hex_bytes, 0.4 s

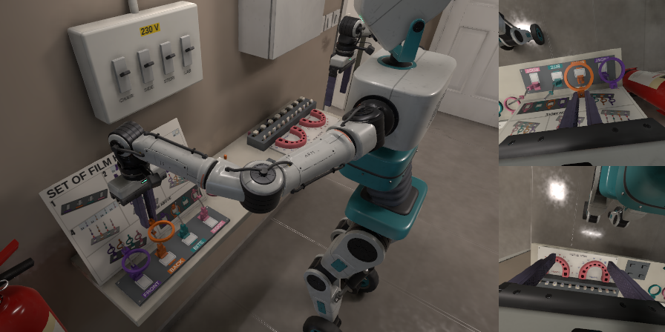R 347 573 1148, 0 100 0, -59 0 -81, 128. L -255 648 568, -1 100 1, -60 0 -80, 15. Base. Camera 795, 1 63 78, 100 -2 0

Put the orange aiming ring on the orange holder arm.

800800800800800800000804800900800800800FFF800800800
